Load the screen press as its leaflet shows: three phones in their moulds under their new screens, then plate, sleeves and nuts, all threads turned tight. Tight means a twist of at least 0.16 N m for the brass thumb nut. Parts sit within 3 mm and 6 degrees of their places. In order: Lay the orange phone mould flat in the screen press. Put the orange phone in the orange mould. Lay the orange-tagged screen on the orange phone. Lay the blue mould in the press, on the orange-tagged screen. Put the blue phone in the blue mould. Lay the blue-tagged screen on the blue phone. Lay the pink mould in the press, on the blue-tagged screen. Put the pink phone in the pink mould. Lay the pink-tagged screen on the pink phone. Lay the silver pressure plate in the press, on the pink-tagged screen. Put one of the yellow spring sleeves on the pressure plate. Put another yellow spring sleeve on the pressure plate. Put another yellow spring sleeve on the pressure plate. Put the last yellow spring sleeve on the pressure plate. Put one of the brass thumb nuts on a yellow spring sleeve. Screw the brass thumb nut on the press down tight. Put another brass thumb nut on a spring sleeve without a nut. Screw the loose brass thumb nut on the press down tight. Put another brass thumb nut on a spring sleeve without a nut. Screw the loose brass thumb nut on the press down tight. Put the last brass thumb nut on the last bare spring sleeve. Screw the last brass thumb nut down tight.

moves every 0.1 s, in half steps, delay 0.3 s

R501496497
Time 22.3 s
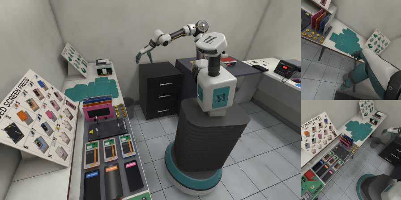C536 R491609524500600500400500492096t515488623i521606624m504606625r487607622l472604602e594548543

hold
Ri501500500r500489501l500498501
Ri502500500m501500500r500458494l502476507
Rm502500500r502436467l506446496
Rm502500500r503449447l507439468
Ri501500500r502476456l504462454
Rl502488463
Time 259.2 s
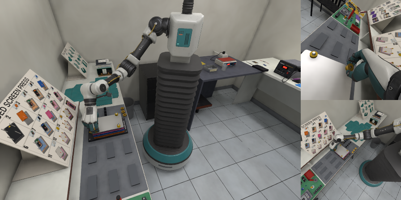C536 R427654389501600500514500401016t514531623i524562625m506563625r490540562l479540556e464602480

R498494501498546501500t508532486i497481493m500482492r500501497l500501498
R499494503498538501500
R499494503t510531486i498482493m500483492l500501498
R499496503501508502500t511529488i497483494r500501499
Rt512527489i497484494m499483493l500501499
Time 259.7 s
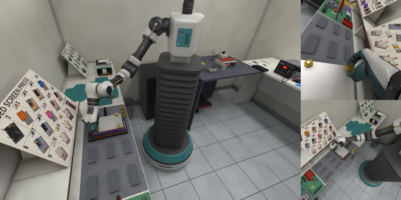C536 R427654389500600500488500401016t510531623i524562625m506563625r490541558l478541553e467605482

Rt511526490i496485495m499484493r499501499
Rt512525491i496486495m499485494r499501499
Rt512524491r500502499
Rt512524491i496486495m499486494
Rt512524491r500501500
hold
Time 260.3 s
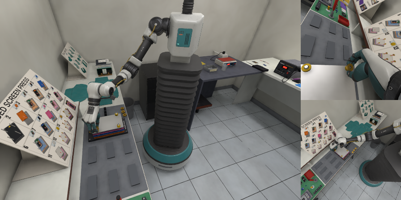C536 R427654389500600499483499401017t511531624i525562626m507563626r490542556l478542551e468606483

Rt512526490i497485494m499485493
hold
Rt513526489m498485493
hold
Rt513528488i496484494m498484493
Rt513530487i496483493
Rt513532486i496482493m500483492
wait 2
Rt513532486
Rt513528489i497483494m499485493
R503494503500498500500t506513496i498492498m499493497
R503494503500494500500t500499500i500501500m500501500
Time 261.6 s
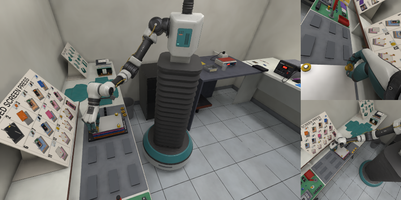C536 R427654389500600500483500401017t513530624i524562625m507563625r490543556l478542551e468606483

R503494501500490500500t500497500i499502500m500502500
R503494501500488500500t500496500i500504500m500504500
R503496501500486500500t501490500i500510499m500510499r500499502l500499501
R503496503500486500500t502492500i499510499m500508499r500498506l501498505
R506480508i499506500m500505500r500499504l500499503
R511458519500502500500t501499500r500498506l501498505
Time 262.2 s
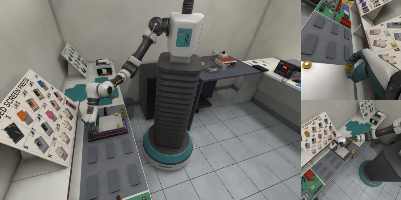C536 R427654389500600500489500401023t513527624i524565626m506566625r490543556l478542551e467605483

R522460552500516500500i500499500r500499505l501499504
R537478593500530500500t500500501l501499504
R546494624500538500500
R551496635500540500500r500500501l500500501
R552498637500542500500l500500501
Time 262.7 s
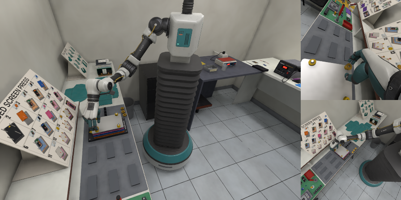C536 R429648393500600500491500400039t515520624i523574626m506574625r490540563l479539557e464606489

R551498635502542499500
R552508632501542497500
R551524629501544497500
R546548618500542500500
R539572599500538500500
